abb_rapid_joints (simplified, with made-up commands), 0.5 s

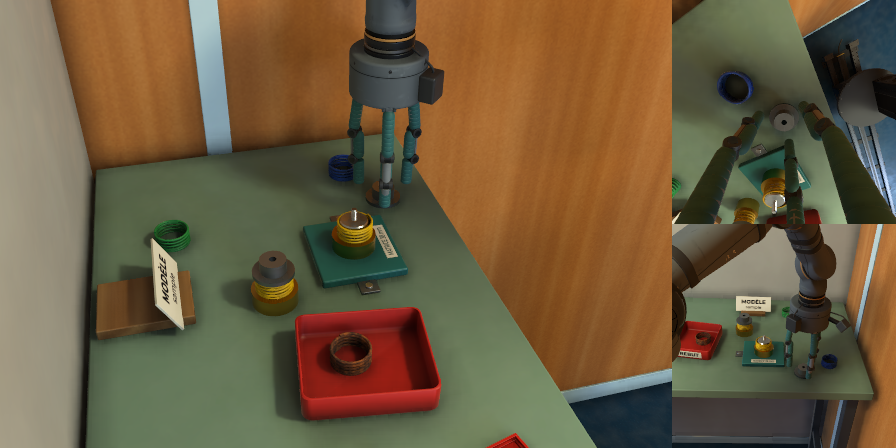R joints 56 -17 64 80 -11 42 -156, 487 -407 29, 0 0 -100, -96 -27 0, 63. Torso joints 882. Camera 761 395 580, -20 -78 -59, -97 25 0
MoveAbsJ [55.9,-16.7,64.1,80.2,-10.8,41.7,-155.5], v10, fine, tool0;
g_MoveTo 63.1;
Set_torso [882.3];

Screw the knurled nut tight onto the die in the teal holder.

MoveAbsJ [55.8,-16.6,65.1,79.9,-10.5,40.6,-155.2], v20, fine, tool0;
g_MoveTo 23.1;
